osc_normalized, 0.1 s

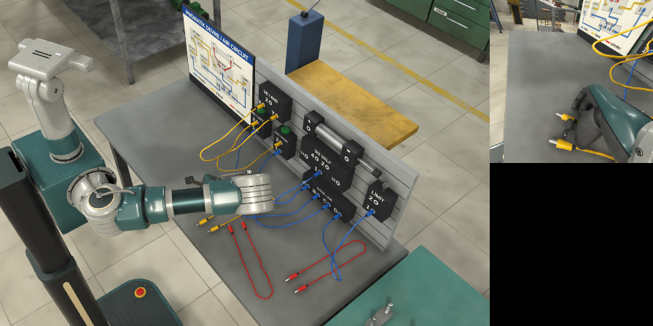R 408 12 5, -31 30 -90, 69 73 1, 11, tips 17 29 106, 17 65 107, 7 43 74, -10 40 66, -22 40 59. Base. Camera -76 -871 1277, 41 53 -74, 79 -61 0

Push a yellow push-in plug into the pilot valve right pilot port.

[0.006, 0.007, -0.009, 0.000, 0.000, 0.000, 0.77, 0.000, 0.000, 0.000, 0.000, 0.000, 0.000, 0.000, 0.000, 0.000, 0.000, 0.000, 0.000, 0.000, 0.000, 0.000, 0.000, 0.000, 0.000]
